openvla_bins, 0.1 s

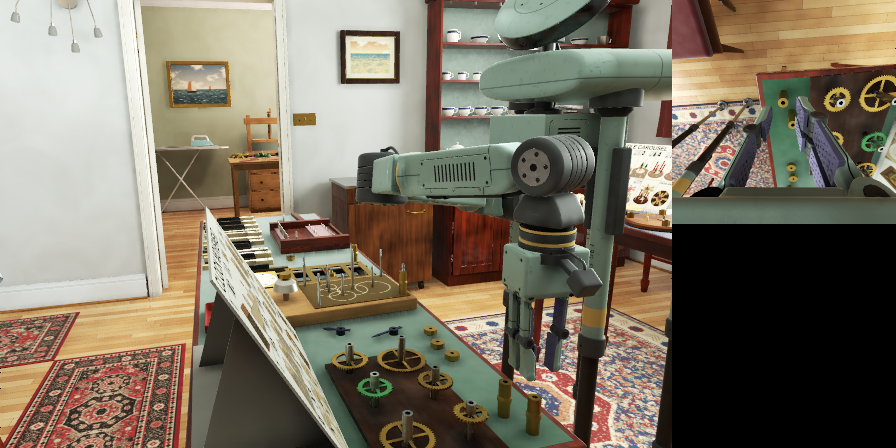R 257 170 622, 3 97 23, -98 7 -18, 30. Base. Camera 415, -2 -98 -22

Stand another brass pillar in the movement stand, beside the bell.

128 129 128 128 128 128 63 128 128 128
